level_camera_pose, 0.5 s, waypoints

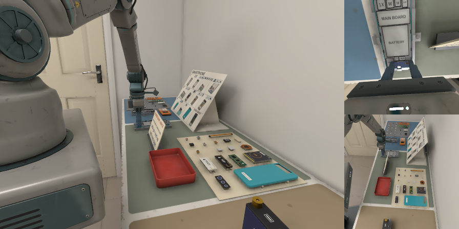R -160 293 835, 0 100 1, 26 1 -96, 39. Base. Camera 323, 0 29 96, 100 -1 0
R460573459500600501526501404039 B500500500

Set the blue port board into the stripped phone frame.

R460574459500600501526500404044
